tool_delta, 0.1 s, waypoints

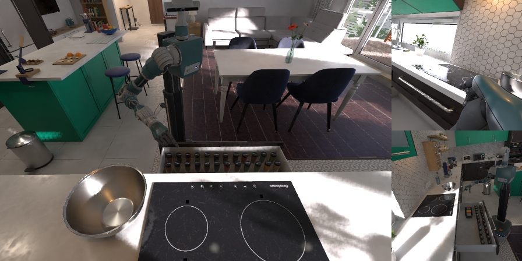R -112 610 634, 62 74 -26, 26 -50 -82, 72, tips 15 -12 123, 15 106 124, 6 44 75, -10 40 66, -22 39 60. Camera 1554, -1 64 77, 100 1 0

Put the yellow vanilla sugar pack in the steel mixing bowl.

R492490500504498502499t500500500i500500500m500500500r500500500l500501501
